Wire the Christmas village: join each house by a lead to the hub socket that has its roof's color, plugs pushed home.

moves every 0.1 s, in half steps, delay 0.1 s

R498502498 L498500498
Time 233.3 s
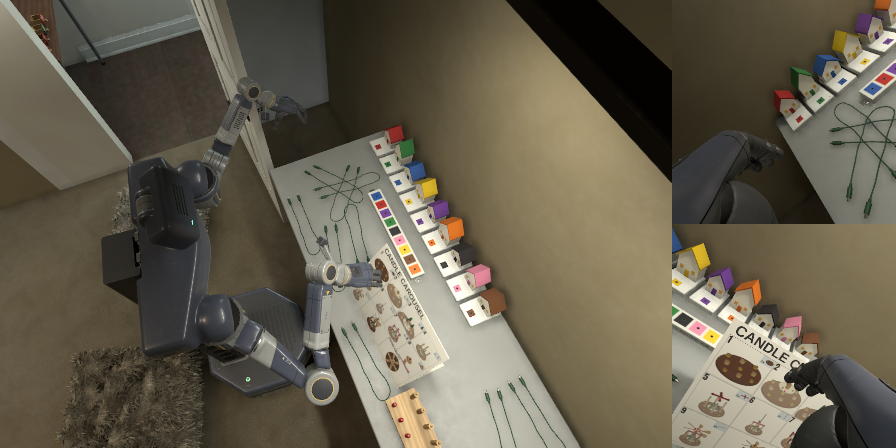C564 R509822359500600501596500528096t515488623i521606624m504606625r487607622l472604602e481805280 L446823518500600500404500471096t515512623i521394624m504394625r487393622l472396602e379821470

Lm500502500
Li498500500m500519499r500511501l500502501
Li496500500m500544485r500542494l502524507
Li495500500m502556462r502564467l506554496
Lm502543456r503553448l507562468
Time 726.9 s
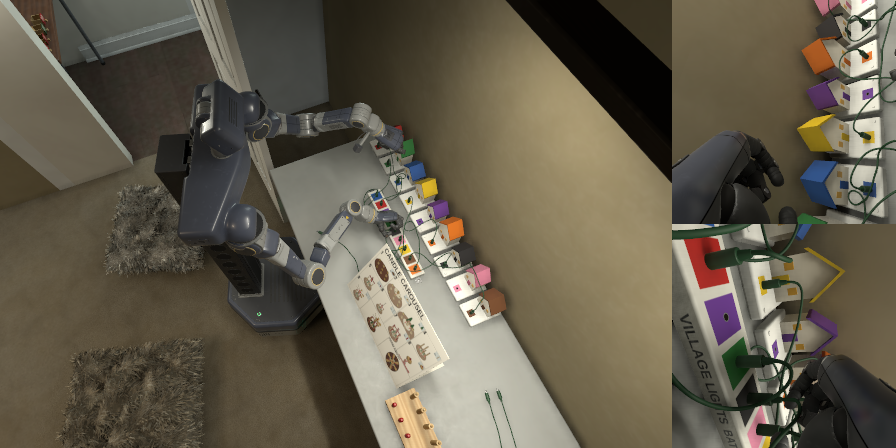C564 R547885433545574451581488557013t518527607i517567609m506543575r490540567l478540558e467847373 L545837496515594531410500544011t517471606i517434608m507456574r490460566l478461559e460835524

R465458535i500499499e513492517
R474472524
R485484513
R494494504
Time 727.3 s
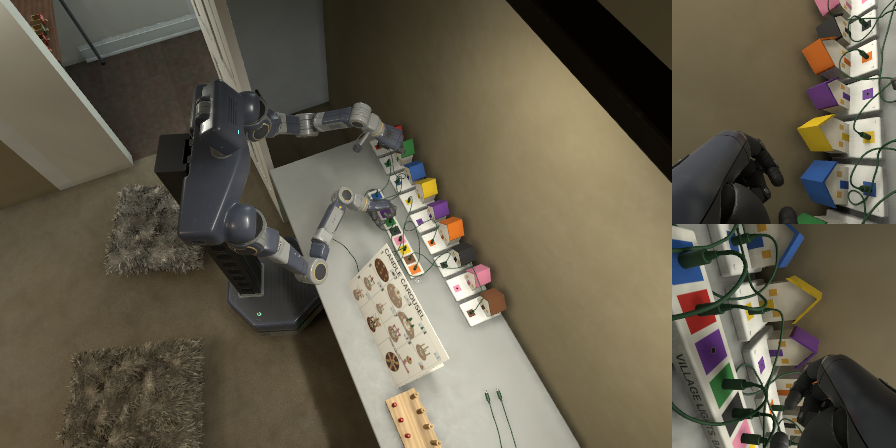C564 R541878439546574451581488557012t518528606i517566608m506544574r490540566l479539560e469846376 L544837496515594531410500544011t517471606i517434608m507456574r490460566l478461559e460835524

hold
hold
hold
R485476489500498498500t500501500i500499500 L483510481494512502500
R472446476502496496500 L465522463488526507500
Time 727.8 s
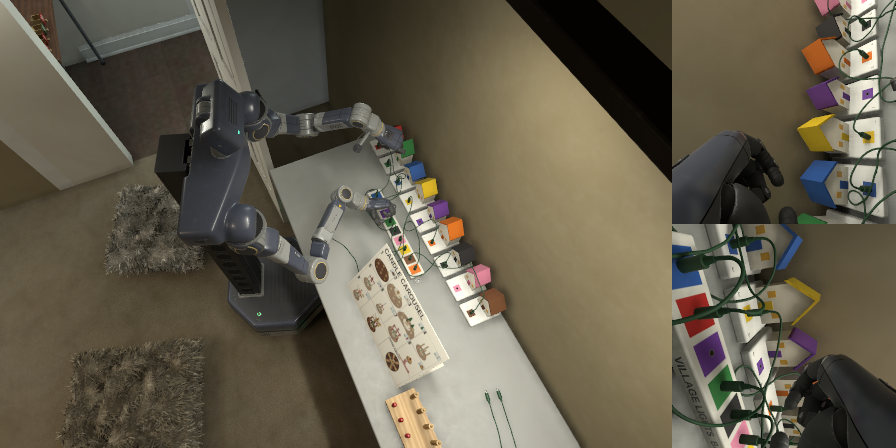C564 R541877439546574450581488557012t518528606i517566608m506544574r490540566l479539560e468846375 L544838495515594530411500545011t517471606i517434608m507456574r490460566l478461559e459835524

R461426457504494496500 L448532448485538511500
R453416441504494498500e468512452 L439536438481546513500
R452416425506498504500e466510452 L437540433479548518500
R453426415509500509500e461510457 L439542432481550519500
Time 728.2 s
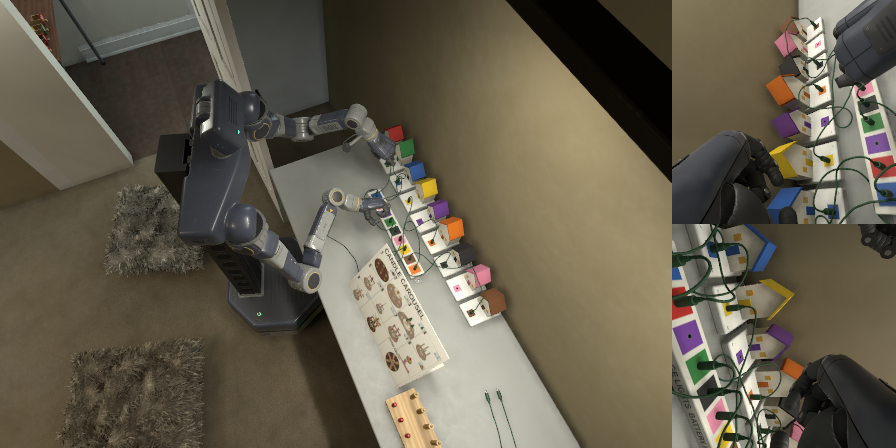C564 R532860430550574455578484560011t518528606i517566608m506543574r490540566l479539560e460850365 L533845483513598513428500570011t517471606i517434608m507456574r490460566l478461559e453841522

R455436407511502513500e459508461 L439542432484550521500
R454442401511502519500 L441542432486550521500
R456450395512502523500 L441542432490550523500
R460458393514504525500 L439542430492550525500
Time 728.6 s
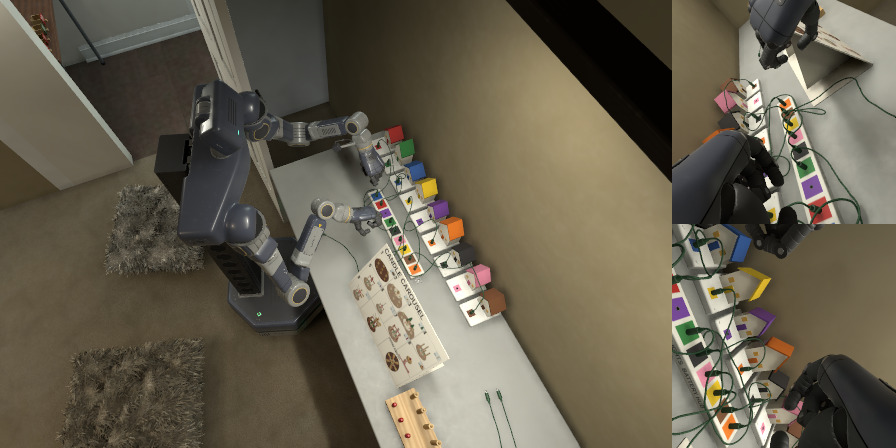C564 R522845410541583462580487558011t518528606i517566608m506543574r490540566l479539560e449852358 L519854468500600500459500591011t517471606i517434608m507456574r490460566l478461559e452844518

R464468396514504527500 L439542430492548527500
R467474406512502527500 L441544430494548527500
R474482428508502523500 L442544428498550526500
R482490451505500516500e518480469 L440544428500550526500
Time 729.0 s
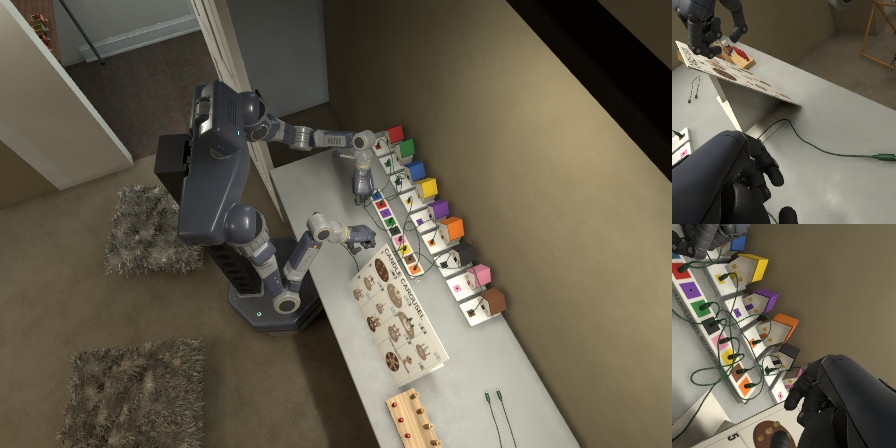C564 R514838389524592470583496556011t518528606i517566608m506543574r490540566l479539560e447850352 L505863453479598499496500600011t517471606i517434608m507456574r490460566l478461559e458843513

R490496475503500508500 L439546430502548524500
R495500490 L439548432504546524500
L439552436506544522500
L442556444508540519500
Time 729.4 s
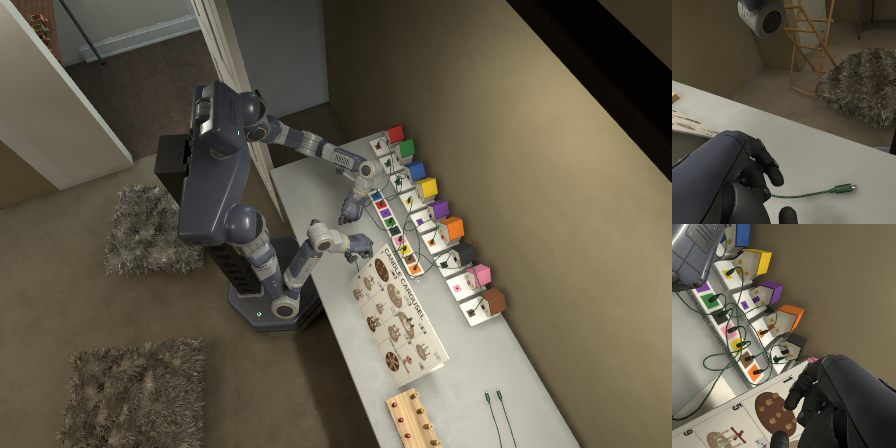C564 R512837384520594472583499556011t518528606i517566608m506543574r490540566l479539560e448849350 L491873438463592513532500595011t517471606i517434608m507456574r490460566l478461559e466841502

L455552465505526512500e519492464
L473542486502512506500
L486524499500504502500
hold
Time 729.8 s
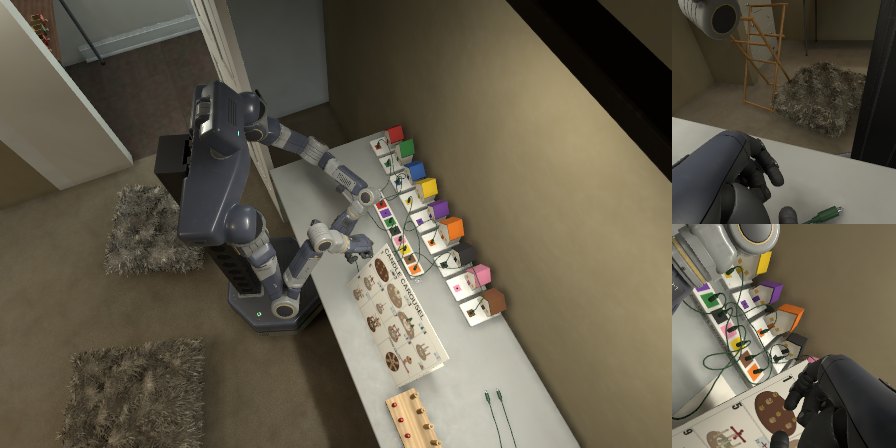C564 R512837384519594472583500556011t518528606i517566608m506543574r490540566l479539560e447849350 L483882432458588523548500588011t517471606i517434608m507456574r490460566l478461560e467841497

hold
hold
hold
hold
hold
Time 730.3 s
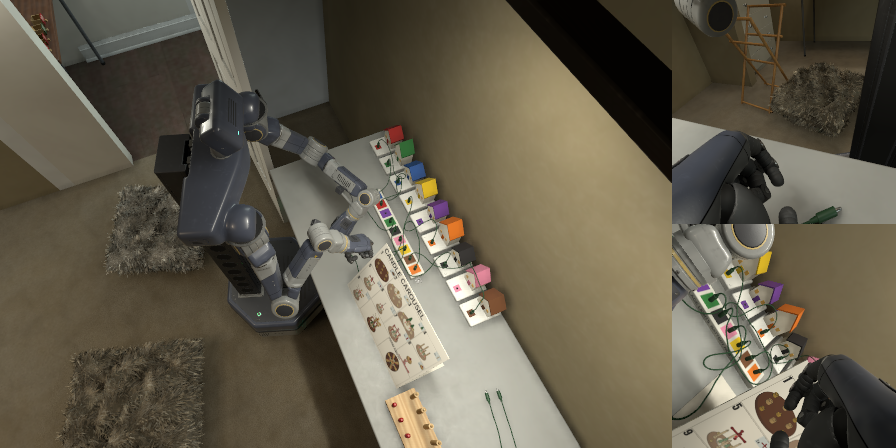C564 R512837384519594472583500556011t518528606i517566608m506543574r490540566l479539560e447849350 L483882432459588523548500588011t517471606i517434608m507456574r490460566l478461560e467841497

R496504502 L500502502
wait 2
L498500500
hold
L490510505
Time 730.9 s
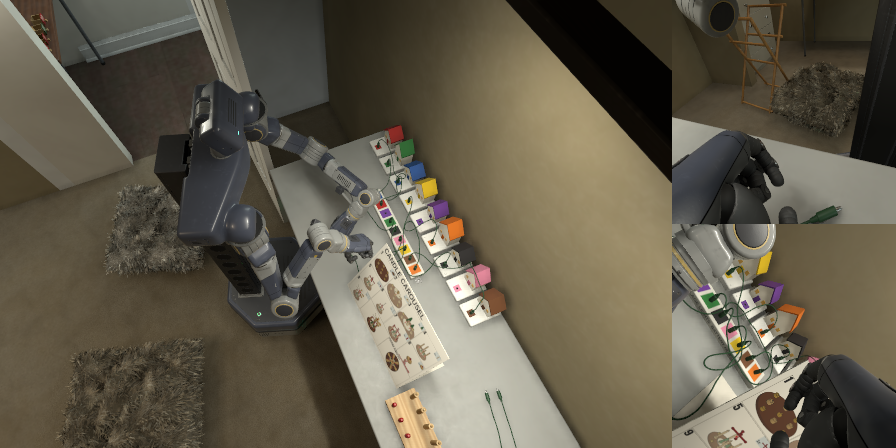C564 R512837385519594472583500556011t518528606i517566608m506543574r490540566l479539560e447849350 L483882432459588523548500588011t517471606i517434608m507456574r490460566l478461560e467841497

L479524512
L467544519
L460562523500498500500
L461568521
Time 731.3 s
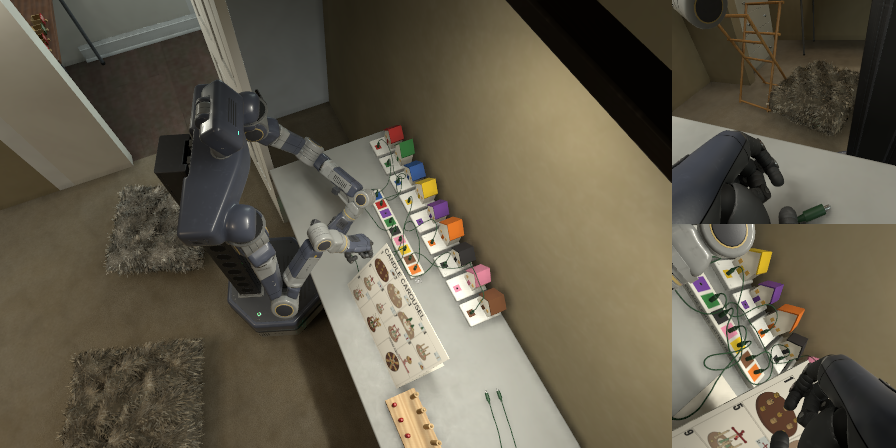C564 R512837385519594472583500556011t518528606i517566608m506543574r490540566l479539560e447849350 L477891435458588522548500588011t517471606i517434608m507456574r490460566l478461560e460846500

L473566516500498500500
L485556509
L492542503
L498526502
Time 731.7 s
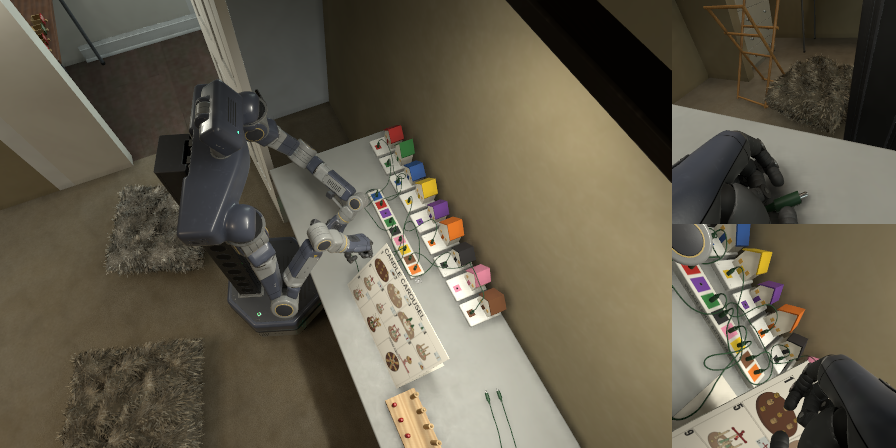C564 R512837385519594472583500556011t518528606i517566608m506543574r490540566l479539560e447849350 L473903438458588522547500588011t517471606i517434608m507456574r490460566l478461560e455849500

hold
hold
Lt500497500i501504500
Lt500496500i501505500
hold
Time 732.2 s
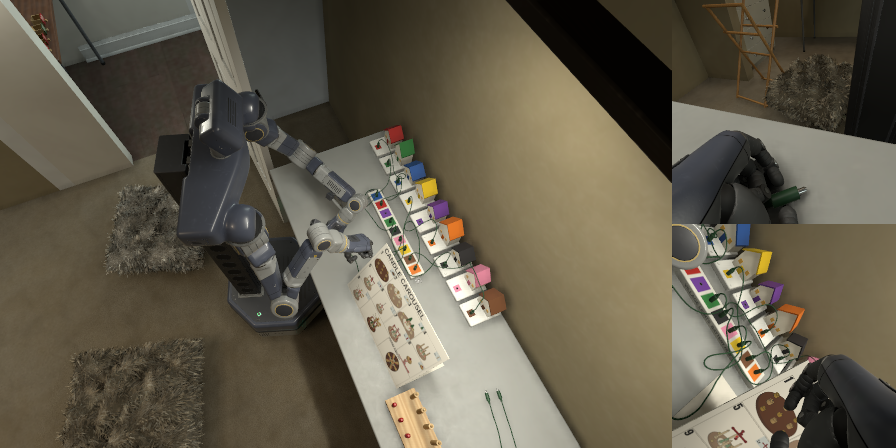C564 R512837385519594472583500556011t518528606i517566608m506543574r490540566l479539560e447849350 L473904438458588522547500588009t518470606i518436608m506456574r490460566l478461560e455849500

L498502500i500505500
Lt499498501i500504501
Li500505500
Lt499497500i500505500
